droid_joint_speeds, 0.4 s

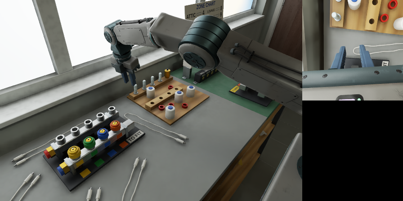R joints -21 68 -39 43 23 74 78, 766 50 157, 4 -22 -97, -98 -18 0, 30. Torso joints 556. Base. Camera 189 502 571, 58 -58 -58, -71 -70 0

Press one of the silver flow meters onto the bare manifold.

[0.26, 0.05, 0.19, 0.09, -0.06, -0.70, -1.66, 0.72, -0.001, 0.000, 0.000, 0.000]
